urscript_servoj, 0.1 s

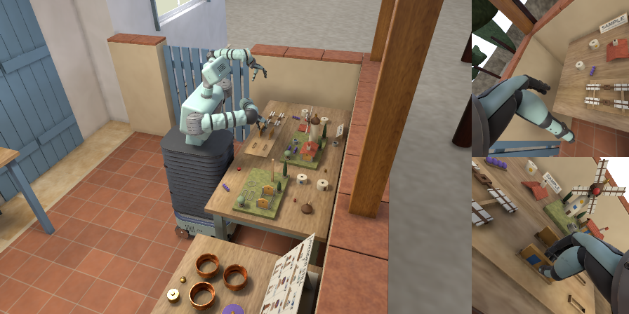R joints 112 -4 -87 90 99 -117 163, 363 196 52, 0 0 -100, 100 -8 0, 11, tips 13 27 104, 20 50 106, 5 51 105. L joints 97 147 -52 142 133 -104 100, 290 434 302, 0 0 -100, -71 -71 0, 81, tips 13 10 103, 18 -89 104, 3 -90 105. Torso joints 161. Base. Camera 797 -1606 1231, -26 75 -60, 95 30 -4
servoj([1.9470, -0.0737, -1.5103, 1.5648, 1.7247, -2.0488, 2.8483]) # right
rq_move(221) # right
set_thumb([0.013, 0.027, 0.104]) # right
set_index([0.020, 0.050, 0.106]) # right
set_middle([0.005, 0.051, 0.105]) # right
servoj([1.6892, 2.5678, -0.9137, 2.4697, 2.3176, -1.8128, 1.7538]) # left
rq_move(0) # left
set_thumb([0.013, 0.010, 0.103]) # left
set_index([0.018, -0.089, 0.104]) # left
set_middle([0.003, -0.090, 0.105]) # left
set_torso([0.161])
set_base([0.000, 0.000, 0.0000])

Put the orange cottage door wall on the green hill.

rq_move(246) # right
set_thumb([0.013, 0.031, 0.104]) # right
set_index([0.020, 0.045, 0.106]) # right
set_middle([0.005, 0.046, 0.105]) # right
